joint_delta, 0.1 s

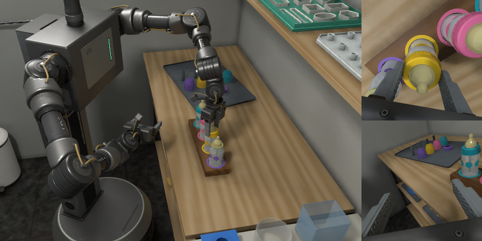R joints 67 45 -117 128 10 2 -130, 333 -16 965, -1 98 -20, 100 1 1, 88. L joints 100 1 -118 74 -66 17 145, 582 62 935, 0 0 -100, 31 95 0, 52. Torso joints 762. Base. Camera 854 -1061 1855, -27 75 -61, 94 35 1

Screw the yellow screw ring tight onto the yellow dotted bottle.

R502502505488505503509500 L509493469506531513406491 B500500500
